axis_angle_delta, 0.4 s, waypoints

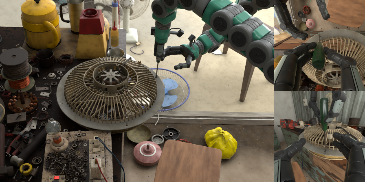R 738 -89 136, 50 87 1, 86 -50 4, 66, tips 0 -42 145, 12 40 146, -12 41 147. L 779 -50 186, 6 -5 -100, -29 96 -7, 11, tips 0 16 144, 12 -14 145, -12 -10 146. Camera 435 1195 1163, 24 -70 -67, -94 -35 3

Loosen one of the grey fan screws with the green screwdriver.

right position: 0.0 0.0 0.0; gripper: 6.6; thumb: 0.0 0.0 0.0; index: 0.0 0.0 0.0; middle: 0.0 0.0 0.0
left position: -0.1 -0.1 0.0; rotation: 0.85 0.52 -0.02 0.1; gripper: 0.0; thumb: 0.0 -2.5 -1.3; index: 0.0 2.1 -1.0; middle: 0.0 1.9 -0.9
